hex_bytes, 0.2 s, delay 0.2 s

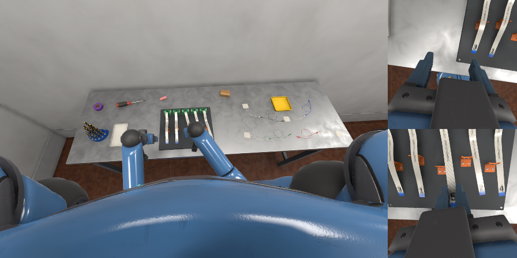R -13 764 354, -9 92 37, 97 0 24, 15. L -243 723 292, -2 93 36, 100 0 6, 70. Camera 864, 0 90 44, 100 0 0

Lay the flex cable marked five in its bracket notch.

7DD76F8477B47FE8ADD868017FF800800800800416
